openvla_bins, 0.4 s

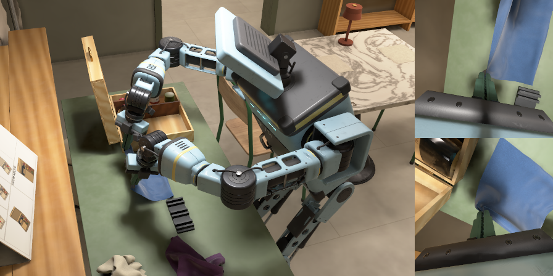R -301 28 1684, -31 81 50, 86 46 -21, 3. L -245 144 1537, -39 61 69, 90 9 43, 2. Base. Camera 1192, 3 -78 -62

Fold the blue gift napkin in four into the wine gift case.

126 130 128 128 128 128 11 126 129 128 128 128 128 1 128 128 128
